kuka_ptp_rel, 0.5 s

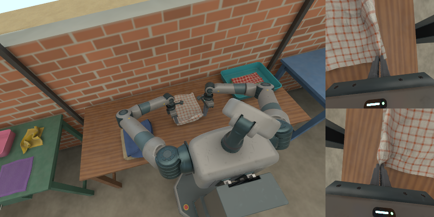R joints 62 36 -83 103 -97 85 -26, 499 -137 76, -25 13 -96, 97 4 -24, 4. L joints 71 33 -96 102 -93 76 -22, 498 105 75, -25 -14 -96, -97 3 24, 6. Torso joints 793. Base. Camera -104 232 1198, 56 -3 -83, -22 -97 -11

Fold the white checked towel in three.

R: PTP_REL {A1 -1.04, A2 -0.72, A3 -0.35, A4 -1.88, A5 3.29, A6 1.54, A7 -1.63}
L: PTP_REL {A1 -1.42, A2 -0.44, A3 -0.01, A4 -1.40, A5 3.12, A6 1.15, A7 -1.71}
L: GRIP(4.5)
